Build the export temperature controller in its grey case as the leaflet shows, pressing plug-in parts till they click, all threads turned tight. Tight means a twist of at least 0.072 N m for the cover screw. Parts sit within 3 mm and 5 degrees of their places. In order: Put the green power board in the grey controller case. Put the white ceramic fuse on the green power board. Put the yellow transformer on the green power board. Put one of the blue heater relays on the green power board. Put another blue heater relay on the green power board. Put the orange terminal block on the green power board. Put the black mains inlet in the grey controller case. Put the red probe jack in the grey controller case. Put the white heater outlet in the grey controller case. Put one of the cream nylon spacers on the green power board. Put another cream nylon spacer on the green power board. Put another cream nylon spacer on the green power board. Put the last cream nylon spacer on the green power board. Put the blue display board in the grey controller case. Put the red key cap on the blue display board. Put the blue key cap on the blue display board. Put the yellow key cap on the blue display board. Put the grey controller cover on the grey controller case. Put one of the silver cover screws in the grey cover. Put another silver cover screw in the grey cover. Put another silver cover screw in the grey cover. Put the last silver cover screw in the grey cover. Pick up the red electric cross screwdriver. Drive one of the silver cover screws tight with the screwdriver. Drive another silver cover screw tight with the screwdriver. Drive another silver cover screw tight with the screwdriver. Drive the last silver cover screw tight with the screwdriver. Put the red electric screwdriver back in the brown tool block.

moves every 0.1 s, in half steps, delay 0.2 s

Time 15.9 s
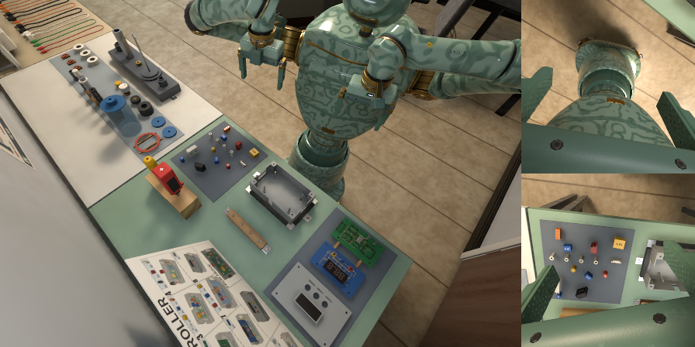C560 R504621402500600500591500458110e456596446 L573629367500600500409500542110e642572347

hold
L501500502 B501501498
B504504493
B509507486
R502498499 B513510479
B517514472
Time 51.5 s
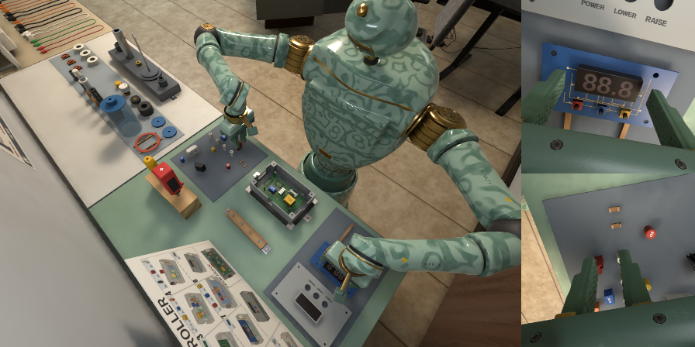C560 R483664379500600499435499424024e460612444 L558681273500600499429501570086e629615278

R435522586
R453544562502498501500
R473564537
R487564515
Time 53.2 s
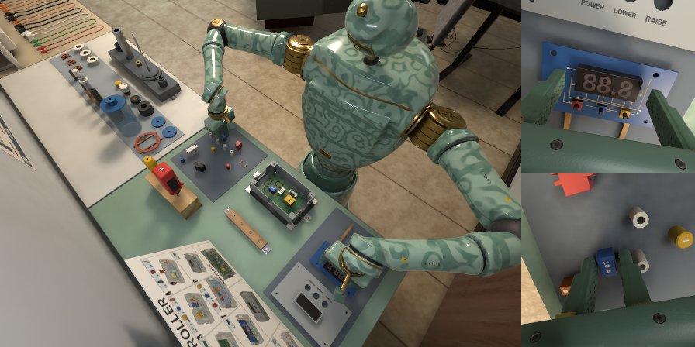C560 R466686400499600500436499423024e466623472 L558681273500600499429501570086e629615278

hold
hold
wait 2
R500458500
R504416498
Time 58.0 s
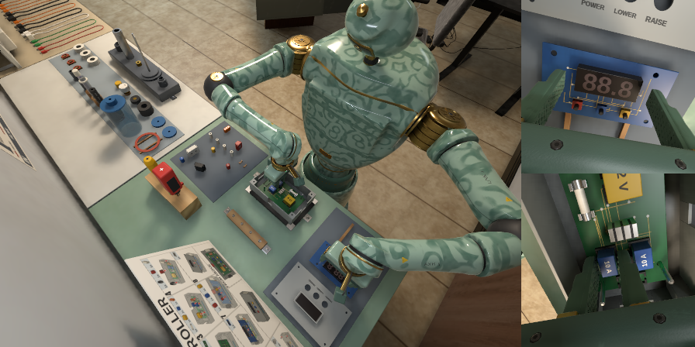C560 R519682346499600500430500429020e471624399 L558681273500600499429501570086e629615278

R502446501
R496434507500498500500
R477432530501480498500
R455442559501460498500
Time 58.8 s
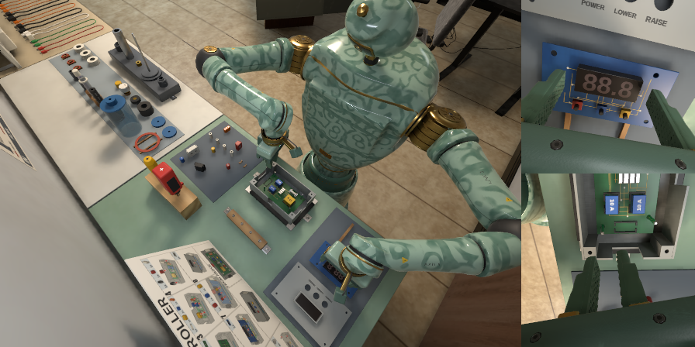C560 R510663358500600499451499413020e465610414 L558681273500600499429501570086e629615278

R423504600502432501500
R423506600502432501500
R422506602503432499500
R424506603503432499500
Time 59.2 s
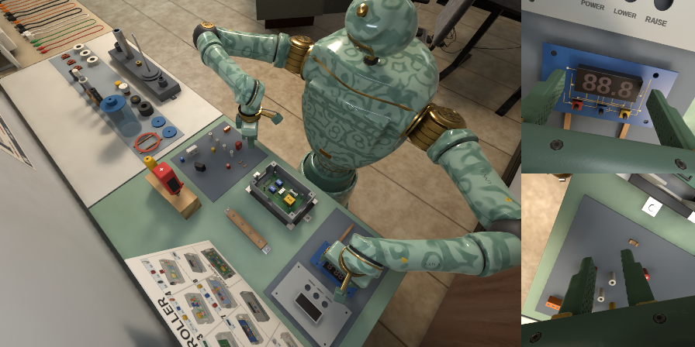C560 R494664379500600499501499400028e461609444 L558681273500600499429501570086e629615278

R426510600502434501500
R429520592501438503500
R447544568503454502500
R468566541503472502500
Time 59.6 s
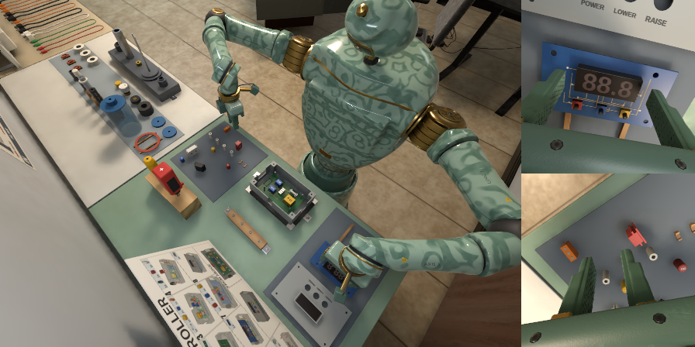C560 R477665401500600499550498414028e467614473 L558681273500600499429501570086e629615278

R486566517
R497554508502496501500
R501528503
hold
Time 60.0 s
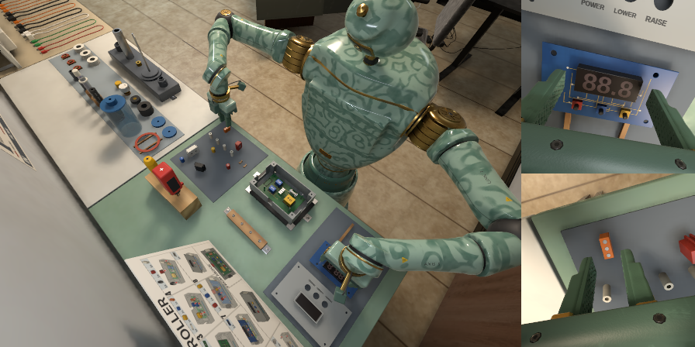C560 R469677411500600499569499428028e472621483 L558681273500600499429501570086e629615278

R502500501
R502500501
R500504500
R500518500
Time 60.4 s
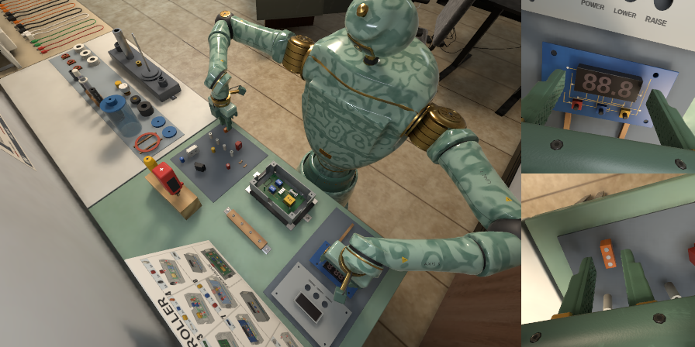C560 R469681411500600500570500429028e472621483 L558681273500600499429501570086e629615278

R500532500
R500524500
R500510500
hold
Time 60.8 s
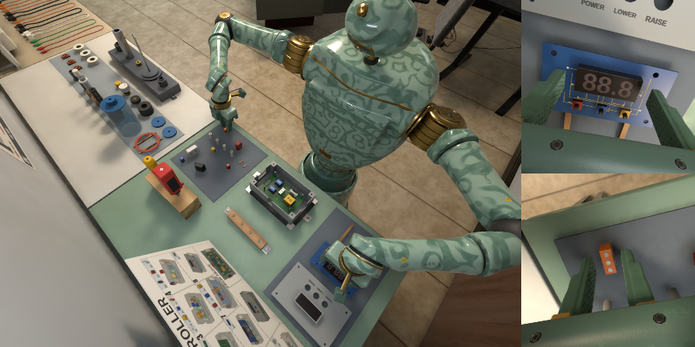C560 R469684411500600500570500429028e472622483 L558681273500600499429501570086e629615278

hold
R502500501499500502472
hold
hold
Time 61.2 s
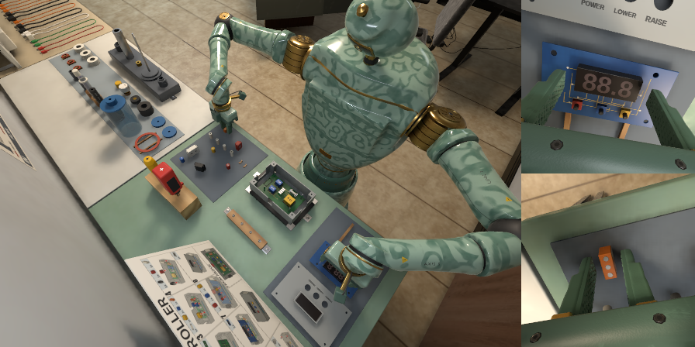C560 R469686411500600500570500429028e472622482 L558681273500600499429501570086e629615278

hold
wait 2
R500456500
R502414497
R516406480
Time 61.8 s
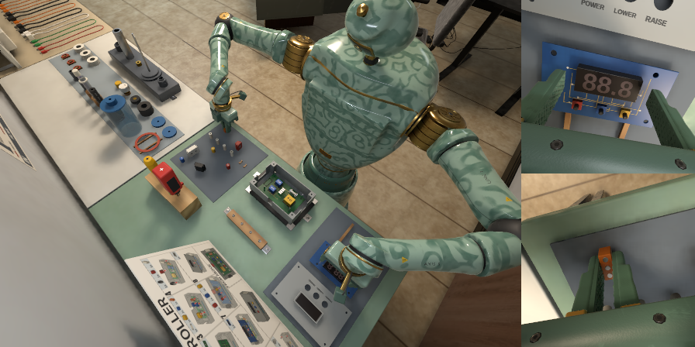C560 R469685411499600499570500428011e472622483 L558681273500600499429501570086e629615278

R529416457501500498500
R545448429e462454424
R559480409
R565494404
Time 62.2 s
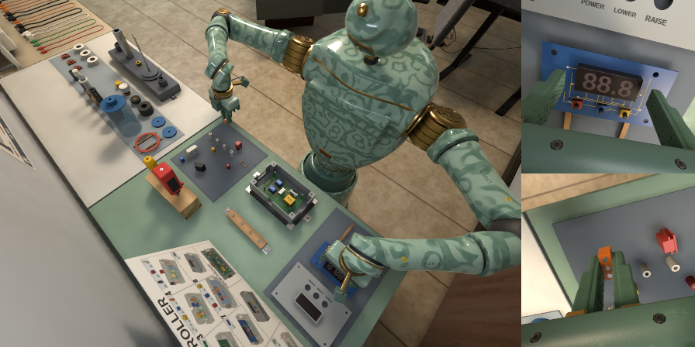C560 R473667404499600499570500428011e469617478 L558681273500600499429501570086e629615278

R568498403498498499500
R566498402
R566498402
R567500400
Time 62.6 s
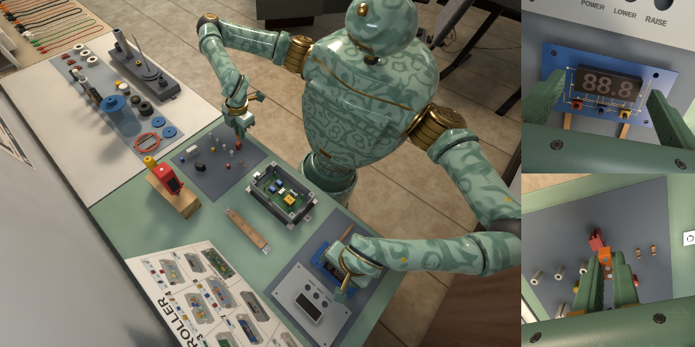C560 R487665383499600500570501429011e462610454 L558681273500600499429501570086e629615278

R567500400
R565500404497498498500
R563502410
R549520431
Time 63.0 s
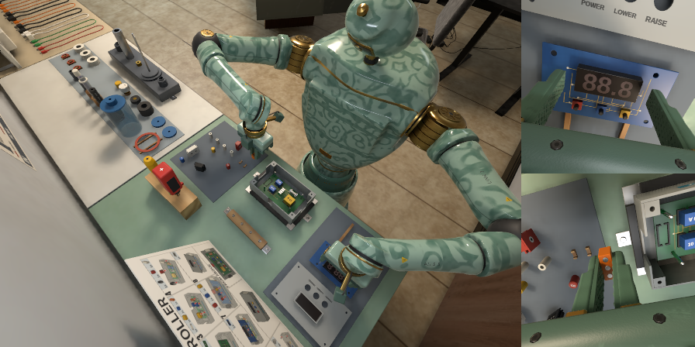C560 R501665362499600501571501429011e462608426 L558681273500600499429501570086e629615278

R529540457
R513548480
R506550494
R503544499
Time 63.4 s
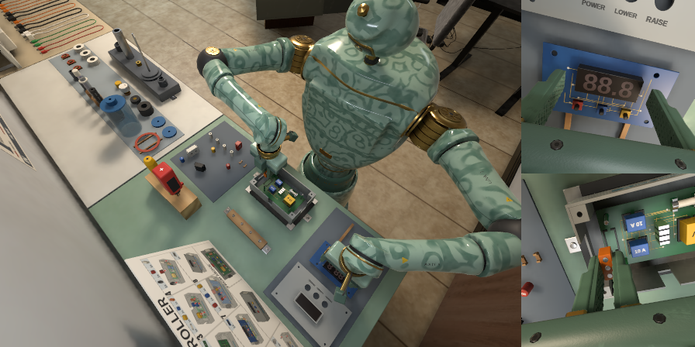C560 R509671348500600500571500430011e468610408 L558681273500600499429501570086e629615278

R500532500
R499516502
hold
hold
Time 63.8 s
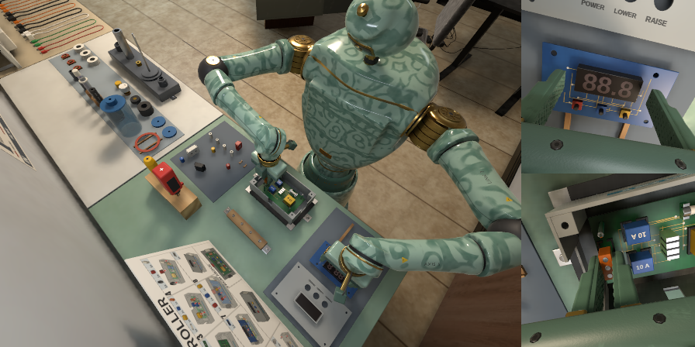C560 R510680348500600499571499430011e468616406 L558681273500600499429501570086e629615278

hold
R503506499499500502500
R503514499
R502514501
R502512501
